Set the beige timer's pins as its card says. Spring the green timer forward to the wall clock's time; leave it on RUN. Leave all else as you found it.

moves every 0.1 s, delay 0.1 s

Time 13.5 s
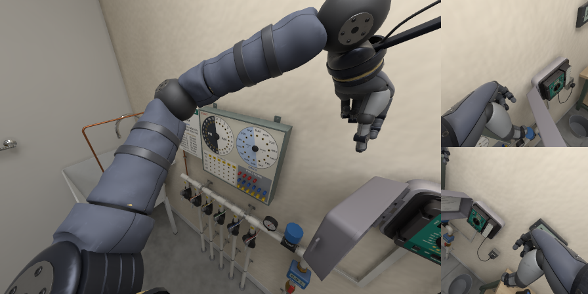C531 R645525222503599513544486589032t515511624i516572626m506543574r490540566l479539560e606534144 L572535317524595481418510444032t515489624i515427625m506457575r490460566l479461559e471524340 E538530

R509523521507494496500t500511500i500494500 L496513506497511487500t500490500i500505500
R510523520507496496500t500510500i500497500 L495514506498511486500t500490500i500504500
R511524519506497496500t500511500 L494515505499511485500t500490500e473531511
R511526516506497496500t500504499i500493498m500500499r500500499 L492516505501511485500t500496499i500507499m500500499
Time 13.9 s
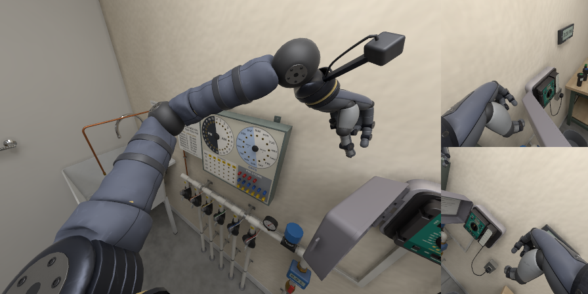C531 R649535231508597523537475590016t515524625i516565626m506543574r490540566l479539560e612548146 L571540319539588473413526458016t515476625i515434626m506457575r490460566l479461559e461538346 E538530

R511527513506499495500t500501500i500499500m500501500 L491518505502510485500t500499500i500501500
R512528511506501494500t500503499i500497499 L491520504503509485500t500496499i500504499
R513529510505502494500t501514497i502489497m500500498r500500498l500501498 L490522503504509485500t501485497i502513496m500500498r500500497l500500498
R513530508504502494500t500501500i500501500m500499500r500500501l500501500 L488525502505509485500t500497500i500498500m500500501r500500499l500500501
